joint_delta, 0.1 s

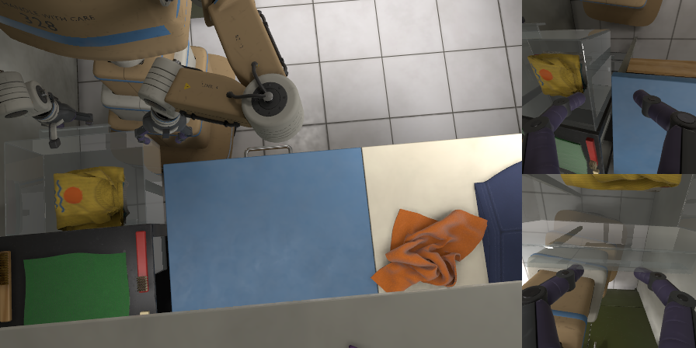R joints 93 4 -116 121 -67 -10 -75, 238 -106 855, -2 0 -100, 17 -99 0, 60, tips 0 -39 146, 0 38 146. L joints 104 32 -104 144 -68 -14 120, 281 156 956, 18 -23 -96, -16 95 -26, 57, tips 0 37 146, 0 -37 146. Torso joints 532. Base. Camera 474 405 1972, -12 -1 -99, -7 100 0

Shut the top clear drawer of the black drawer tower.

R505497495489499466493501i500500500 L500500500500500500500501t500500500i500500500
